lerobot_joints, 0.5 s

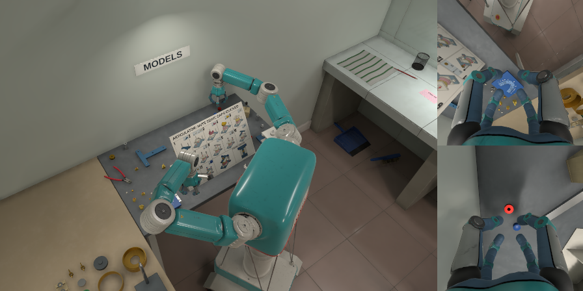R joints 66 68 -48 62 83 -98 -108, 541 -509 71, -1 1 -100, -41 91 1, 35, tips 0 -24 123, 25 0 123, 0 24 123, -24 0 123. L joints 118 60 -87 125 -62 78 -120, 332 141 177, 0 0 -100, -91 41 0, 38, tips 0 26 123, 26 0 123, 0 -26 123, -26 0 123. Torso joints 373. Base. Camera -151 836 1474, 29 -57 -77, -88 -47 2
{"right_j1.pos": 66.3, "right_j2.pos": 67.6, "right_j3.pos": -48.2, "right_j4.pos": 61.8, "right_j5.pos": 83.2, "right_j6.pos": -98.5, "right_j7.pos": -107.6, "right_grip.pos": 28, "right_thumb_x.pos": 0.0, "right_thumb_y.pos": -24.4, "right_thumb_z.pos": 123.0, "right_index_x.pos": 24.7, "right_index_y.pos": 0.0, "right_index_z.pos": 122.8, "right_middle_x.pos": 0.0, "right_middle_y.pos": 24.4, "right_middle_z.pos": 122.8, "right_ring_x.pos": -24.4, "right_ring_y.pos": 0.0, "right_ring_z.pos": 122.8, "left_j1.pos": 118.2, "left_j2.pos": 60.5, "left_j3.pos": -87.2, "left_j4.pos": 124.8, "left_j5.pos": -61.6, "left_j6.pos": 78.3, "left_j7.pos": -119.9, "left_grip.pos": 30, "left_thumb_x.pos": 0.0, "left_thumb_y.pos": 25.7, "left_thumb_z.pos": 122.9, "left_index_x.pos": 25.9, "left_index_y.pos": 0.0, "left_index_z.pos": 122.9, "left_middle_x.pos": 0.0, "left_middle_y.pos": -25.9, "left_middle_z.pos": 123.0, "left_ring_x.pos": -25.5, "left_ring_y.pos": 0.0, "left_ring_z.pos": 123.1, "t1.pos": 372.5, "forward.pos": 0.0, "left.pos": 0.0, "turn_left.pos": 0.0}

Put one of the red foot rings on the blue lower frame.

{"right_j1.pos": 66.6, "right_j2.pos": 66.7, "right_j3.pos": -48.4, "right_j4.pos": 60.1, "right_j5.pos": 82.6, "right_j6.pos": -98.0, "right_j7.pos": -106.9, "right_grip.pos": 28, "right_thumb_x.pos": 0.0, "right_thumb_y.pos": -24.4, "right_thumb_z.pos": 122.8, "right_index_x.pos": 24.0, "right_index_y.pos": 0.0, "right_index_z.pos": 123.0, "right_middle_x.pos": 0.0, "right_middle_y.pos": 24.3, "right_middle_z.pos": 122.9, "right_ring_x.pos": -24.2, "right_ring_y.pos": 0.0, "right_ring_z.pos": 122.9, "left_j1.pos": 118.2, "left_j2.pos": 60.5, "left_j3.pos": -87.2, "left_j4.pos": 124.8, "left_j5.pos": -61.6, "left_j6.pos": 78.3, "left_j7.pos": -119.9, "left_grip.pos": 31, "left_thumb_x.pos": 0.0, "left_thumb_y.pos": 25.8, "left_thumb_z.pos": 122.9, "left_index_x.pos": 26.7, "left_index_y.pos": 0.0, "left_index_z.pos": 122.8, "left_middle_x.pos": 0.0, "left_middle_y.pos": -25.9, "left_middle_z.pos": 123.0, "left_ring_x.pos": -25.6, "left_ring_y.pos": 0.0, "left_ring_z.pos": 123.0, "t1.pos": 372.5, "forward.pos": -0.2, "left.pos": 0.0, "turn_left.pos": 0.0}
